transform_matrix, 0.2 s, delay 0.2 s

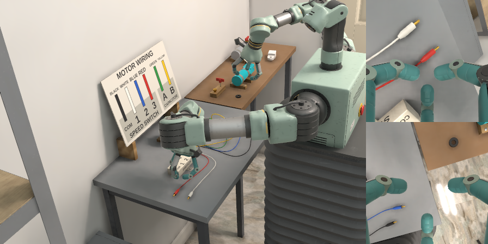R 468 -331 188, 33 -9 -94, -70 -70 -18, 59, tips 0 -37 139, 33 19 140, -32 19 139. L 461 269 46, 1 49 -87, -2 87 49, 22, tips 0 19 133, 16 -9 132, -17 -9 132. Base. Camera -302 1339 1076, 48 -71 -52, -86 -51 -9
right matrix: 0.639 -0.695 0.330 0.468 -0.713 -0.696 -0.085 -0.331 0.288 -0.181 -0.940 0.188; gripper: 0.059; thumb: 0.000 -0.037 0.139; index: 0.033 0.019 0.140; middle: -0.032 0.019 0.139
left matrix: -1.000 -0.025 0.008 0.461 -0.018 0.872 0.489 0.269 -0.020 0.489 -0.872 0.046; gripper: 0.022; thumb: 0.000 0.019 0.133; index: 0.016 -0.009 0.132; middle: -0.017 -0.009 0.132
base: 0.000 0.000 0.000

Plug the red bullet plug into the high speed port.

right matrix: 0.636 -0.698 0.328 0.464 -0.713 -0.694 -0.095 -0.339 0.295 -0.174 -0.940 0.189; middle: -0.033 0.019 0.140
left matrix: -1.000 -0.020 -0.011 0.460 -0.023 0.865 0.502 0.265 0.000 0.502 -0.865 0.040; index: 0.017 -0.010 0.132
